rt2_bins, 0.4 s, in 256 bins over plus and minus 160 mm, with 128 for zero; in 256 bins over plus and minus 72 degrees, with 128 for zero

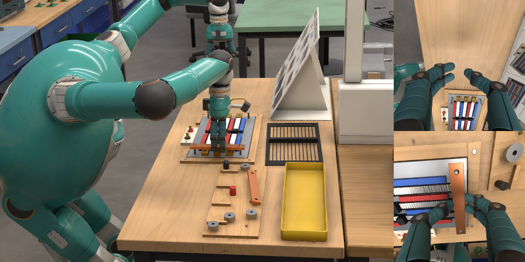R 462 -173 40, -4 -2 -100, -8 -100 2, 16, tips 0 -18 145, 12 16 147, -12 16 146. L 446 293 125, -1 0 -100, 100 -6 -1, 17, tips 0 17 146, 12 -16 147, -12 -17 147. Base. Camera 575 -1830 779, -10 92 -39, 100 8 -6

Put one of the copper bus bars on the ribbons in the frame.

0 128 128 125 128 128 128 251 128 128 128 128 128 128 128 128 128 128 128 128 128 128 128 222 128 128 128 128 128 128 128 128 128 128 128 128
